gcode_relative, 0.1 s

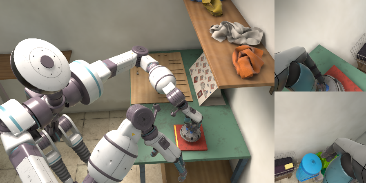R 686 100 458, 0 1 -100, 100 0 0, 119, tips 21 -14 152, 30 130 154, 6 130 155. L 557 549 130, 0 0 -100, -89 -45 0, 0, tips 22 -45 153, 25 -70 155, 9 -55 87. Base. Camera 959 -335 1351, -50 52 -69, 75 66 -4

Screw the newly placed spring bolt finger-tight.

T2 M100 (index) 1.6 0.1 0.0
